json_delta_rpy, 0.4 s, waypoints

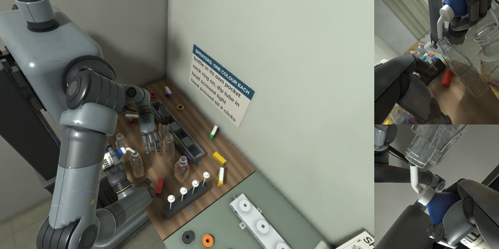R 66 -125 239, 7 43 90, 2 90 -43, 14, tips 17 28 121, 25 64 122, 6 53 123, -14 58 119. L 233 -120 110, -12 -32 -94, 34 88 -34, 96, tips 17 13 122, 29 -106 123, 6 -107 125, -18 -107 121. Base. Camera -44 -591 907, 48 43 -77, 74 -66 9

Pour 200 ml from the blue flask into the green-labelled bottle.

{"right": {"position": {"x": 19.4, "y": -1.0, "z": 16.9}, "rotation": {"roll": 1.1, "pitch": 14.0, "yaw": 0.2}, "grip": 0.00, "thumb": {"thumb_x": 0.8, "thumb_y": 19.3, "thumb_z": -5.1}, "index": {"index_x": 0.0, "index_y": -6.2, "index_z": -1.5}, "middle": {"middle_x": 0.0, "middle_y": -5.0, "middle_z": -2.3}, "ring": {"ring_x": 0.0, "ring_y": -3.6, "ring_z": -0.9}}, "left": {"position": {"x": 0.1, "y": -0.1, "z": 0.2}, "thumb": {"thumb_x": -0.1, "thumb_y": -0.1, "thumb_z": 0.0}, "index": {"index_x": 0.0, "index_y": 0.1, "index_z": 0.0}, "middle": {"middle_x": 0.0, "middle_y": 0.1, "middle_z": 0.0}, "ring": {"ring_x": 0.0, "ring_y": -0.1, "ring_z": 0.0}}, "base": {"forward": -0.1, "left": 0.0, "turn_left": 0.0}}
